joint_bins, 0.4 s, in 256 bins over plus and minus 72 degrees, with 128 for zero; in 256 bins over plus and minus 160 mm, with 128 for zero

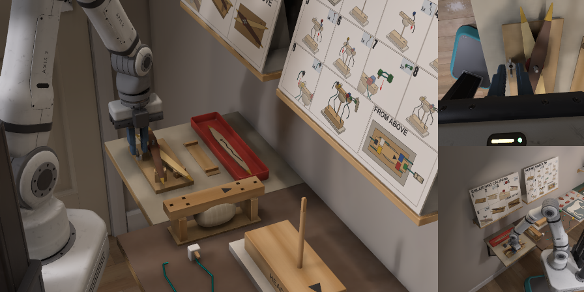R joints 23 16 135 0 29 -53, 393 -140 903, 0 1 -100, 50 -87 -1, 15. Torso joints 488. Base. Camera -977 -483 1802, 84 10 -54, 11 -99 -1

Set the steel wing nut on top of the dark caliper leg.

128 130 128 128 126 128 36 128 128 128 128
